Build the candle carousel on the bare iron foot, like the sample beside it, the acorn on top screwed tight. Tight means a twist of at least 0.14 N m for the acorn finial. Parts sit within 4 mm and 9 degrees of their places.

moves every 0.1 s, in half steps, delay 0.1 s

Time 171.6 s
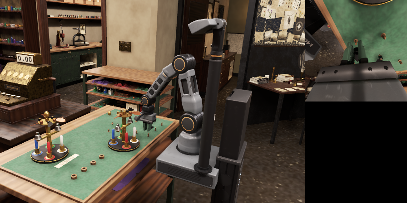C518 R495666625500600501415499553014e544557588

R478402484500554498500
R476404478500564498500
R472408474500572498500
R472414470500576500500
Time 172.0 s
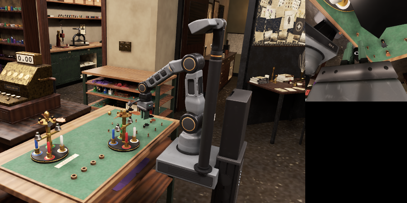C518 R490645620501600501449500586014e553556581

R472424466500576500500
R474434464500576498500
R476446462498578498500
R476456458498578498500
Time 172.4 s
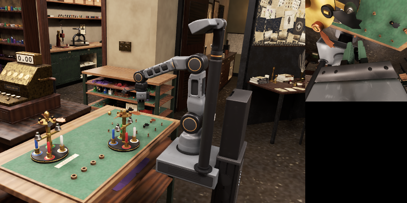C518 R484630613501600500504500600014e557556579

R474466454500578498500
R472478450500578500500
R468492446498578500500
R464504442498574500500
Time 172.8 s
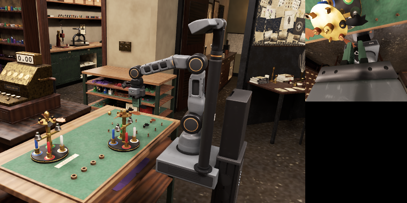C518 R478625602502600498558501581014e556556579

R456516446498560500500
R452522456498544500500
R458516472498526500500
R470510486
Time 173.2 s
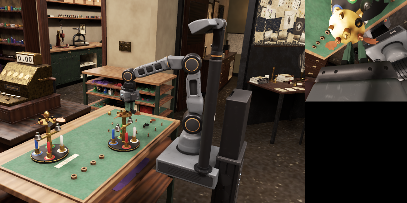C518 R468628592501600497582501557014e548556580

R486504494
hold
hold
hold
hold
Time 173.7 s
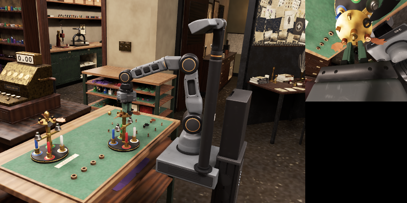C518 R466629591501600496583501556014e546556580

R500502502500496502500
R500506502
R502506500
R500508500
R500508500
